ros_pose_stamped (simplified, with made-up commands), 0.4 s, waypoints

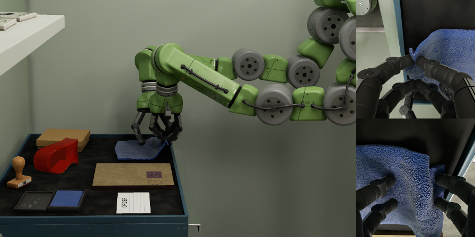R 616 -82 23, -8 33 -94, -97 -22 0, 50, tips 18 -33 147, 18 33 146, -18 34 147, -18 -33 146. L 573 14 67, 3 -34 -94, 100 9 0, 1, tips 18 7 147, 18 -10 148, -18 -5 147, -18 5 147. Camera 483 1643 518, 3 -97 -24, -100 -4 2
right_pose: {position: {x: 0.6157, y: -0.0817, z: 0.0230}, orientation: {x: -0.770, y: 0.614, z: 0.135, w: 0.106}}
right_gripper: {position: 0.0499}
right_thumb: {thumb_x: 0.0182, thumb_y: -0.0330, thumb_z: 0.1469}
right_index: {index_x: 0.0184, index_y: 0.0329, index_z: 0.1464}
right_middle: {middle_x: -0.0184, middle_y: 0.0335, middle_z: 0.1465}
right_ring: {ring_x: -0.0184, ring_y: -0.0334, ring_z: 0.1464}
left_pose: {position: {x: 0.5731, y: 0.0138, z: 0.0668}, orientation: {x: 0.665, y: 0.727, z: -0.117, w: 0.128}}
left_gripper: {position: 0.0007}
left_thumb: {thumb_x: 0.0181, thumb_y: 0.0067, thumb_z: 0.1469}
left_index: {index_x: 0.0184, index_y: -0.0100, index_z: 0.1477}
left_middle: {middle_x: -0.0184, middle_y: -0.0047, middle_z: 0.1470}
left_ring: {ring_x: -0.0184, ring_y: 0.0047, ring_z: 0.1470}

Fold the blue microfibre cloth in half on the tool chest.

right_pose: {position: {x: 0.6155, y: -0.0820, z: 0.0215}, orientation: {x: -0.766, y: 0.619, z: 0.138, w: 0.106}}
right_gripper: {position: 0.0376}
right_thumb: {thumb_x: 0.0182, thumb_y: -0.0255, thumb_z: 0.1469}
right_index: {index_x: 0.0184, index_y: 0.0269, index_z: 0.1464}
right_middle: {middle_x: -0.0184, middle_y: 0.0271, middle_z: 0.1466}
right_ring: {ring_x: -0.0184, ring_y: -0.0273, ring_z: 0.1464}
left_pose: {position: {x: 0.5739, y: 0.0139, z: 0.0667}, orientation: {x: 0.665, y: 0.727, z: -0.117, w: 0.128}}
left_gripper: {position: 0.0000}
left_thumb: {thumb_x: 0.0181, thumb_y: -0.0203, thumb_z: 0.1309}
left_index: {index_x: 0.0184, index_y: 0.0300, index_z: 0.1217}
left_middle: {middle_x: -0.0184, middle_y: 0.0313, middle_z: 0.1211}
left_ring: {ring_x: -0.0184, ring_y: -0.0313, ring_z: 0.1211}
